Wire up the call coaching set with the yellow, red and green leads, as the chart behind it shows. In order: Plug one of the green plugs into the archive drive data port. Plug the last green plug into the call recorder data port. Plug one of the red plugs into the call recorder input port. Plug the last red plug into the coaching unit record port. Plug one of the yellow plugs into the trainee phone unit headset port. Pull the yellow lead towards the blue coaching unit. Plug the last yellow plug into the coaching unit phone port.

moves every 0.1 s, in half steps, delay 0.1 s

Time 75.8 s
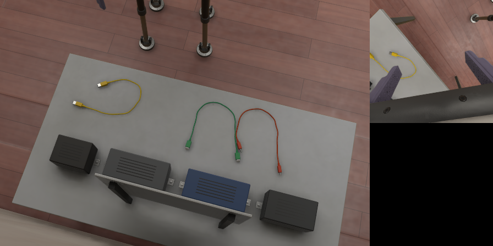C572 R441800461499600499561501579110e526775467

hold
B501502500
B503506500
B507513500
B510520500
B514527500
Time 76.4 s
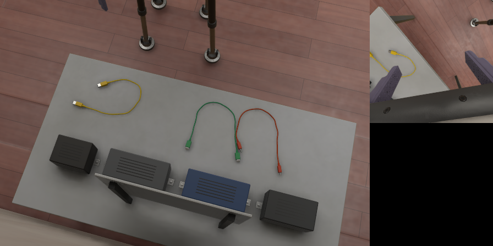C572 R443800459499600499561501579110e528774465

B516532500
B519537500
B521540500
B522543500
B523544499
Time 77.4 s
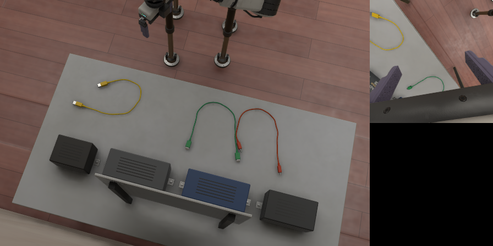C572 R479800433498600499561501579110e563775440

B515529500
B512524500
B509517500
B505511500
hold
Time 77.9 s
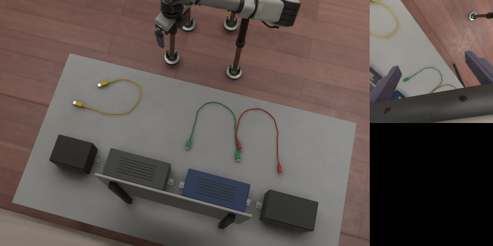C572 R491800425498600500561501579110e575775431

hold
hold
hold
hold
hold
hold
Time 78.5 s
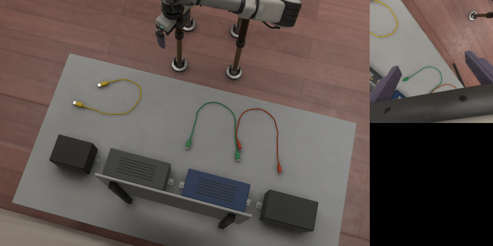C572 R491800425498600499561501579110e576775430

R500506494501492501500
R502512487504484504500
R506524476505474509500
R509532468507466510490
R509536462507462510500
R509538459505462512479
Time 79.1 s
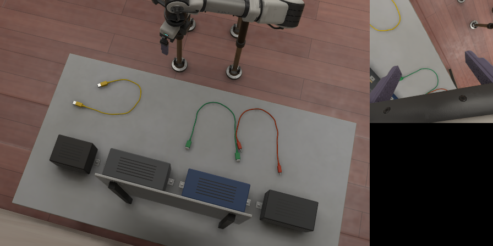C572 R492804421494600502547501588110e580777431

R508538458504462513500
R511540458504460513469
R509538457504460513500
R509538457504462513487
R509538457501462513500
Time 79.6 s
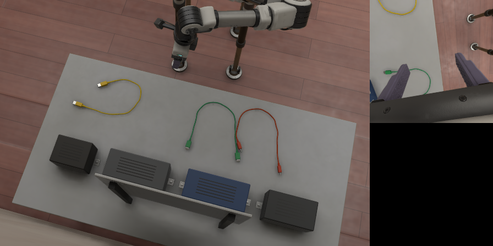C572 R495814410482598502515501599079e588783435

R509540457501460513489
R509538457499460514500
R510538454498460513490
R510538454498462513500
R510538454495462512492
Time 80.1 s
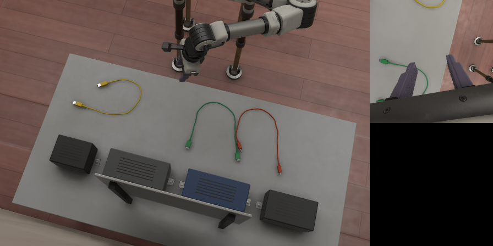C572 R497824399472596494481500598048e594789438

R511538452495462512500
R513536451495460512500
R513536451495460512500
R513536451494460511500
R513536451492460510500
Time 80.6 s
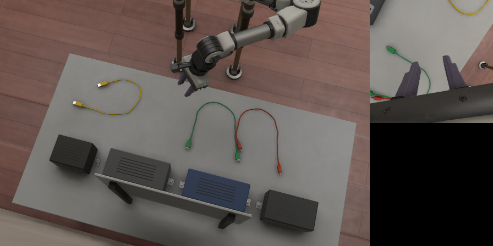C572 R500833387466592480449500586040e598793442

R514534450492460510500
R516534448490462509500
R516532448490462509500
R516532448491460508500
R516530448491460508500
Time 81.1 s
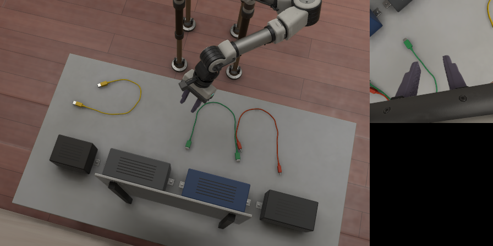C572 R504842374468587462423500564040e600793444

R515526451490462507500
R515520457488464505500
R512514468491470502500
R508508479494478503500
R506502489496488501500
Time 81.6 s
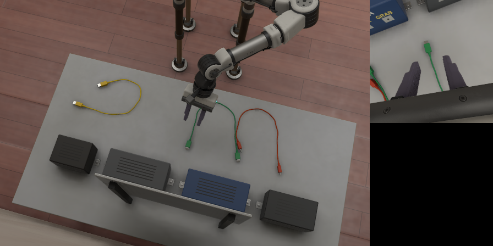C572 R508848363478582447407500537040e598792441

hold
R500500500
hold
hold
R499510496500500500494
R496522487
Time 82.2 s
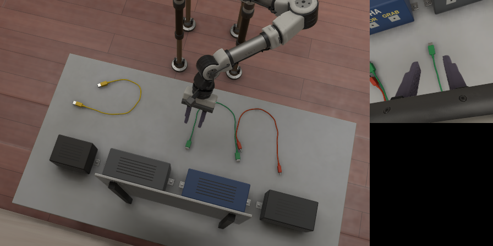C572 R508849361481581444405500532040e597792441

R494538478
R492546473
R492552470
R490552471
R492552470
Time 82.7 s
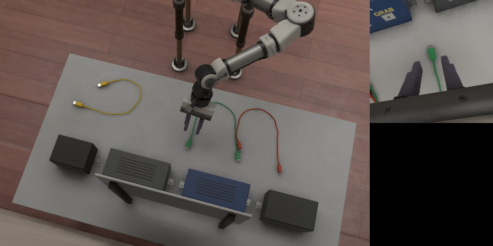C572 R507858356481581444405500533034e595797435

R492550473500500500500
R493548477e486526478
R494540481e487518482
R495528486
R498518491
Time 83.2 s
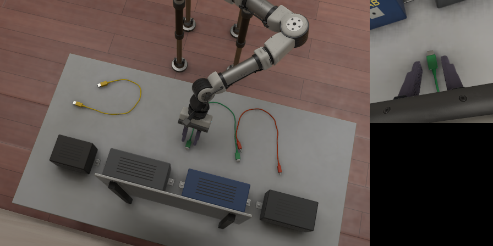C572 R505870350481581444405500532034e591804430

R499508496
hold
hold
hold
R500502500
R500506500
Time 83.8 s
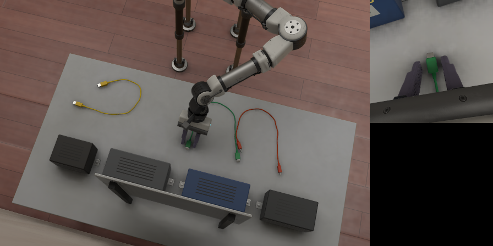C572 R505872349481581444405500532034e591806429

R500508500
R500508500
R500500500
hold
hold
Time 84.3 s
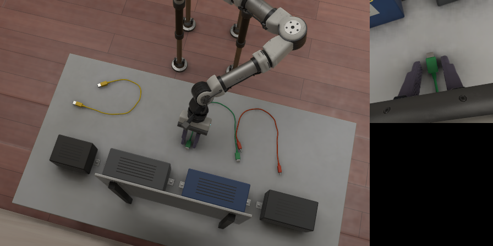C572 R505873348481581444405501532034e591806428

hold
hold
hold
R500500500500500500466
hold
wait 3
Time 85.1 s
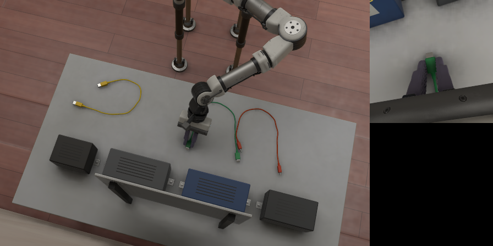C572 R505873348481581444405500532016e591806428

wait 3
R496484501
R487466504
R468440510
R450428516500498500500
R427430523
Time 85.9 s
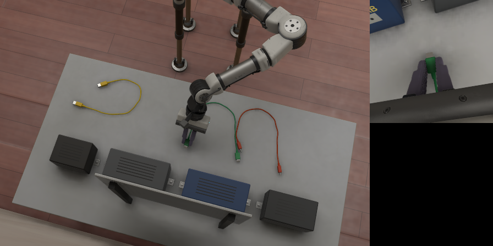C572 R502867349481581444405500532016e590803428

R411442529
R399460534500498500500
R395474538e422474455
R393486540500498500500e416480454
R393492540500498500500e413486457
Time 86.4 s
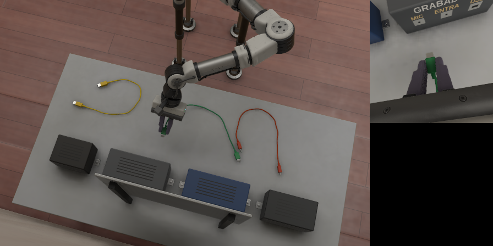C572 R480854357482581444405500530016e575795419

R392498541e406494458
R390502539500498500500
R389504538500498500500
R389506535
R388510531501498501500
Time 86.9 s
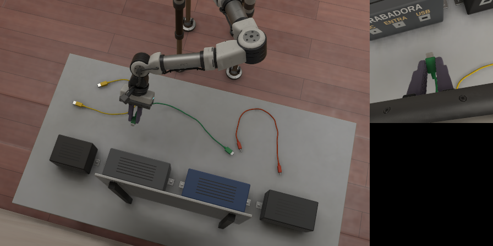C572 R452853366483580443404500529016e551793409

R390514524501496501500
R392526508
R399536489
R417536464
R439530450500498500500
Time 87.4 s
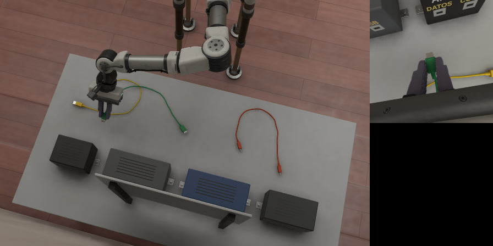C572 R425858370484581443404499527016e524798405

R463516450
R479506462499500501500
R493500477
hold
hold
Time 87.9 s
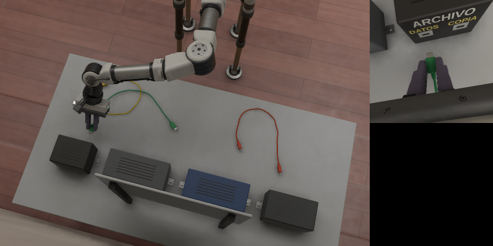C572 R415861360484580443403499526016e513803405

hold
R500502492
R498504483
R493506474500502500500
R492508470
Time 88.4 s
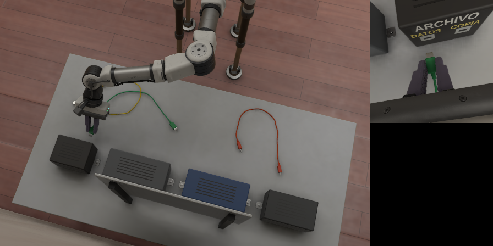C572 R415862358484580443403499526016e513803405

R492506473
R495504480
R496500490
hold
hold
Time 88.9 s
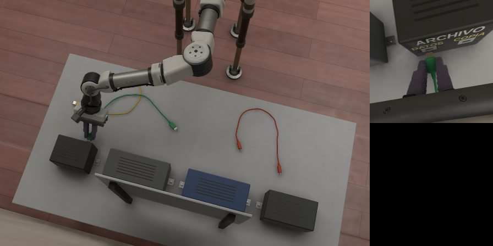C572 R413863353483580443404499527016e511805405

hold
R500500497
R499500493
R496500490
R496500490
R496500490
R498500489
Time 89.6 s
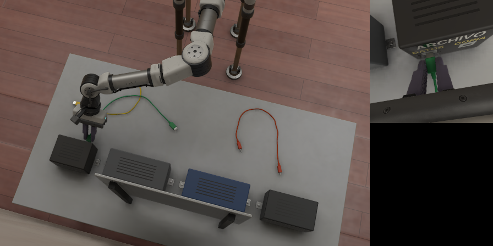C572 R413863351484580443404499527016e510806405

R496500487
R497500484
R495500483496500501500
R495500480
R495500480494500503500
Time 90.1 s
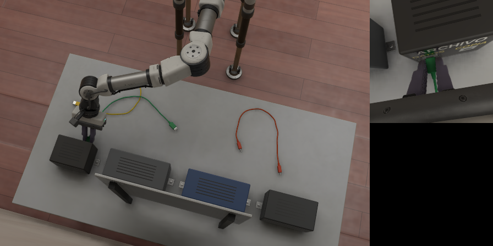C572 R412863349484581443404500527016e509806405

R500500500499500501500
hold
R500500500
hold
hold
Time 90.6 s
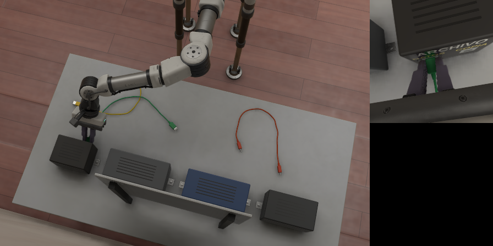C572 R412863349483580442404499527016e509806405

hold
R501498501497500500500
hold
R503498503
hold
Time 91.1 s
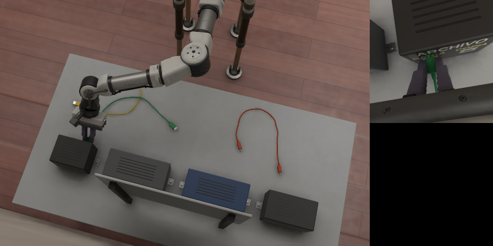C572 R412863349483579441404500527016e509806405

hold
R500498500500500500500
hold
hold
hold
R500500500
hold
hold
hold
R500500500500500500519
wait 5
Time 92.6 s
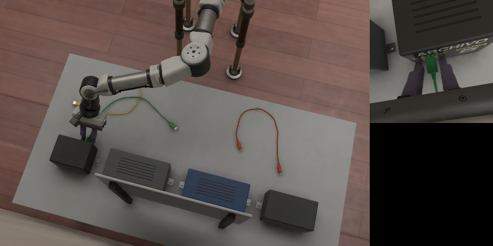C572 R412863349483579441404500527034e509806405

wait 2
R504488507
R509474516500498500505
R524456527500496500500
R541448533500490500500
R562450536500480500500
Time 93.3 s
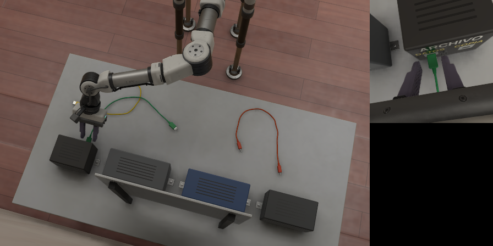C572 R414859352484579441403499526035e512803405

R576462534501470499500
R589478530503462497500
R593488526503460497500
R596496524501458499500
R598502522501458499500
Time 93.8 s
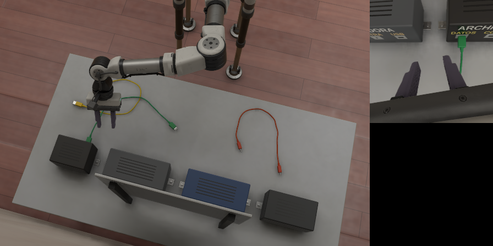C572 R433850360499580440400499501040e523795405

R599506521501458499500
R599508521503458500500
R598512522503458500500
R596514524503458500500
R594516523503458497500
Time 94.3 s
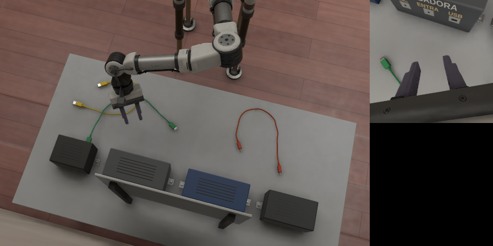C572 R457852366519581444406499467040e536792406

R591518523501460499500
R584520524503460500500
R571520522503462500500
R551518518501470499500
R532514512501478499500
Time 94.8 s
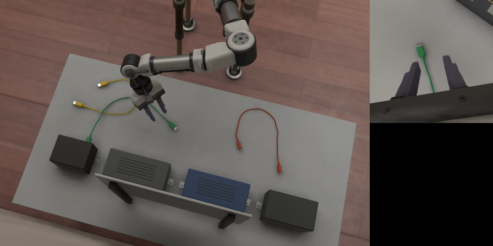C572 R479856372536582455423499437040e546793408

R517506507
hold
hold
hold
R505512493500500500494
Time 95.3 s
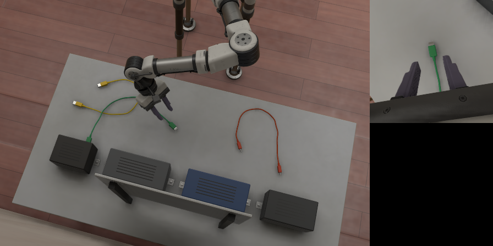C572 R483858374541582459429500429040e548793408

R512526486
R519544480
R521554476
R521556478
R518550481
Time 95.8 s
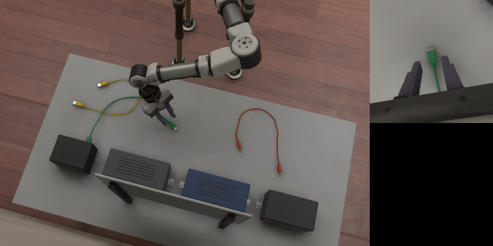C572 R487867369541582459429500429034e550797407

R511536488
R506524492
R503510497
R503510497500500500466
hold
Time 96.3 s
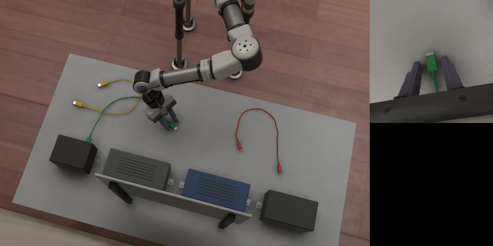C572 R489872367541581459429500429034e551801407

hold
hold
hold
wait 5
R499504496
R496494496
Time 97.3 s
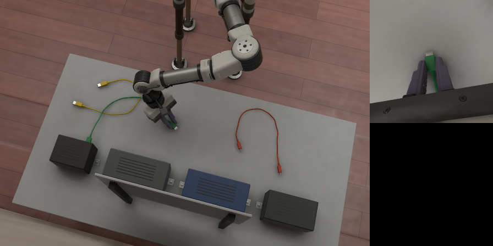C572 R489872367541581459429500429016e551801407

R492478494500504503500
R488462495499508501500
R481454493500518500500
R475456490499528499500
R465460488500534500500
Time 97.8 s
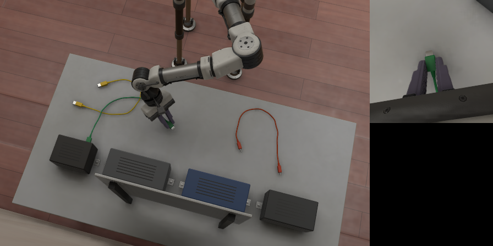C572 R486865366537582456423500436016e551797408

R460466488499536501500
R452474489499538501500
R450482489499540501500
R445490487500540500500
R444496489500538500500
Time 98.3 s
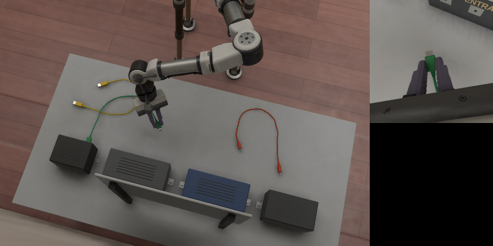C572 R475858363521581446407500464016e551793409

R444500489499538501500
R444502489499538501500
R445504487499538501500
R445508487499538501500
R448516484499538501500
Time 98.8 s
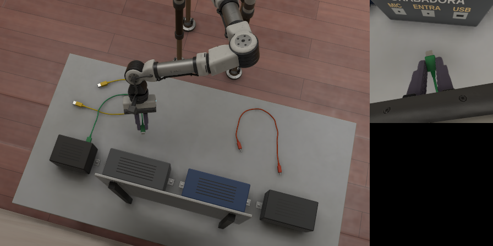C572 R461859360502581441400500496016e548795408

R453520480499538501500
R462518470500534500500
R469514463500528500500
R478510461500518500500
R485506465499510501500
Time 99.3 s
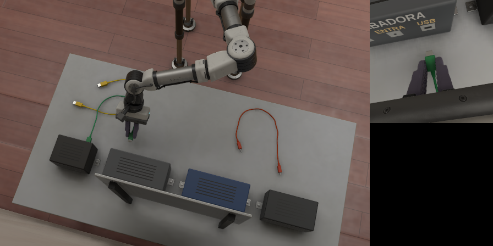C572 R451863353486581443403500524016e547800406

R492502473
R495500483
R498500491
hold
hold
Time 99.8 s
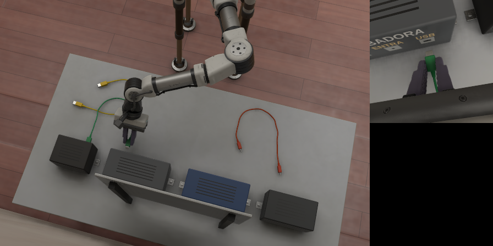C572 R449863348484581443404500527016e545802405

hold
R499500499
R497500494
R496500490503500500500
R498500489
R498500489
R498500489
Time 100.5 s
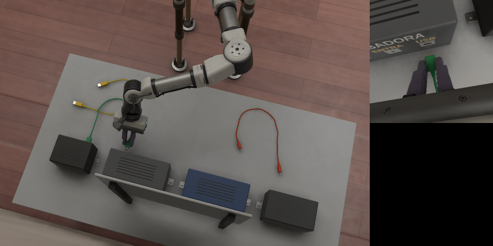C572 R449863346484581444404500527016e544802405

R498500489
R496500490
R496500490
R498500489
R498500489
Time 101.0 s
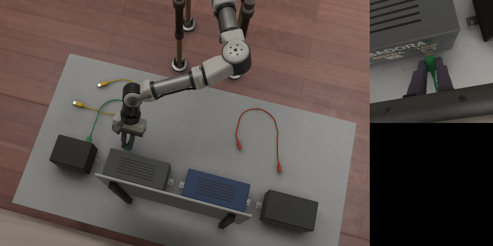C572 R448863343484581444404500527016e543803405

R496500487
R495498486
R495500486496500501500
R494500481
R495500480494500503500
